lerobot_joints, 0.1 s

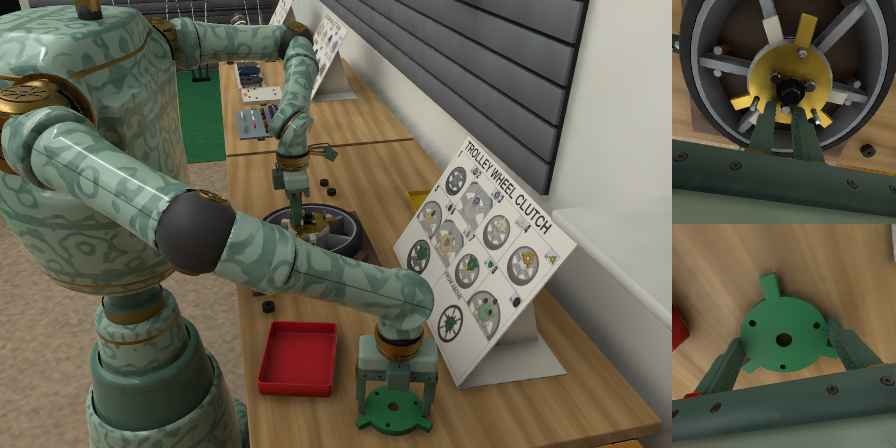R joints 86 35 -117 61 -99 69 -84, 549 -322 4, -1 -1 -100, 100 0 -1, 89. L joints 92 33 -112 121 99 -85 -49, 350 116 83, 1 0 -100, 26 -97 0, 19. Torso joints 388. Base. Camera 501 -909 679, -5 86 -51, 100 6 -1
{"right_j1.pos": 85.7, "right_j2.pos": 35.1, "right_j3.pos": -117.1, "right_j4.pos": 61.1, "right_j5.pos": -99.4, "right_j6.pos": 69.2, "right_j7.pos": -83.8, "right_grip.pos": 81, "left_j1.pos": 91.7, "left_j2.pos": 32.8, "left_j3.pos": -111.9, "left_j4.pos": 121.0, "left_j5.pos": 99.1, "left_j6.pos": -84.6, "left_j7.pos": -49.2, "left_grip.pos": 17, "t1.pos": 387.8, "forward.pos": 0.0, "left.pos": 0.0, "turn_left.pos": 0.0}

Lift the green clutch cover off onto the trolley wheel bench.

{"right_j1.pos": 85.5, "right_j2.pos": 35.3, "right_j3.pos": -116.9, "right_j4.pos": 61.5, "right_j5.pos": -99.5, "right_j6.pos": 68.4, "right_j7.pos": -83.2, "right_grip.pos": 92, "left_j1.pos": 91.7, "left_j2.pos": 32.7, "left_j3.pos": -111.9, "left_j4.pos": 121.0, "left_j5.pos": 99.2, "left_j6.pos": -84.6, "left_j7.pos": -49.2, "left_grip.pos": 17, "t1.pos": 387.7, "forward.pos": 0.0, "left.pos": 0.1, "turn_left.pos": 0.0}
